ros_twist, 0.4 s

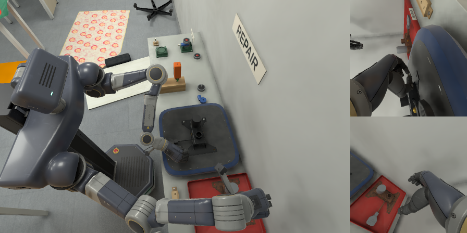R 677 -319 360, 0 1 -100, 98 21 0, 88, tips 15 -5 124, 20 98 126, 4 98 125, -13 99 122, -28 99 105. L 512 -62 86, 74 32 -60, -45 89 -8, 1, tips 18 -34 106, 19 -56 107, 7 -43 69, -10 -41 62, -22 -40 56. Base. Camera 460 -374 1039, 0 49 -87, 100 -3 -2

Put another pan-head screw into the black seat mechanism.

right_twist: {linear: {x: 0.000, y: 0.000, z: 0.000}, angular: {x: 0.00, y: 0.00, z: 0.00}}
right_gripper: {position: 0.088}
right_thumb: {thumb_x: 0.000, thumb_y: 0.000, thumb_z: 0.000}
right_index: {index_x: 0.000, index_y: 0.000, index_z: 0.000}
right_middle: {middle_x: 0.000, middle_y: 0.000, middle_z: 0.000}
right_ring: {ring_x: 0.000, ring_y: 0.000, ring_z: 0.000}
right_little: {little_x: 0.000, little_y: 0.000, little_z: 0.000}
left_twist: {linear: {x: 0.002, y: 0.000, z: 0.065}, angular: {x: -0.06, y: 0.15, z: -0.03}}
left_gripper: {position: 0.000}
left_thumb: {thumb_x: 0.000, thumb_y: 0.000, thumb_z: 0.000}
left_index: {index_x: 0.000, index_y: 0.000, index_z: 0.000}
left_middle: {middle_x: 0.000, middle_y: 0.000, middle_z: 0.000}
left_ring: {ring_x: 0.000, ring_y: 0.000, ring_z: 0.000}
left_little: {little_x: 0.000, little_y: 0.000, little_z: 0.000}
cmd_vel: {linear: {x: 0.000, y: 0.000}, angular: {z: 0.000}}
